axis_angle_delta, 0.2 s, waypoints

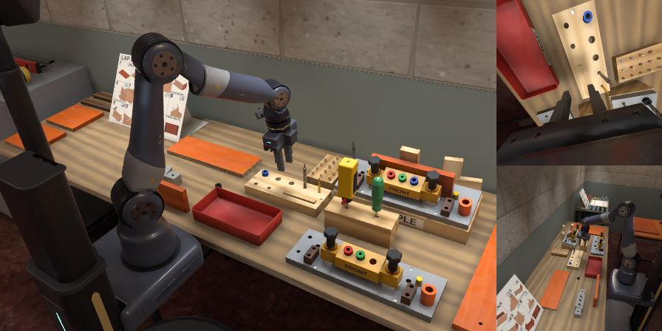R 449 -195 163, 8 -5 -100, 100 0 8, 34. Base. Camera -489 -814 899, 65 53 -55, 58 -81 -9

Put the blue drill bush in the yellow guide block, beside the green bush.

position: 2.9 5.3 -0.2; rotation: 0.69 0.67 0.26 1.9
base: 0.0 0.0 0.0
